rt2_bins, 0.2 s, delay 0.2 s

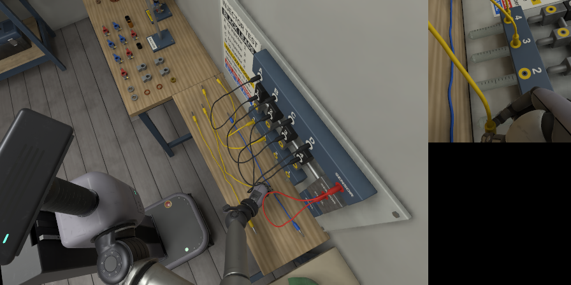R 535 -141 877, 58 -10 -81, 67 62 41, 3, tips 12 28 104, 13 50 106, 6 38 53, -8 36 48. Base. Camera 342 -254 1819, 10 38 -92, 89 -44 -8

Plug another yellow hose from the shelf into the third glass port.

0 130 140 136 139 117 152 255 128 128 128 128 128 128 128 128 128 128 128 127 128 128 128
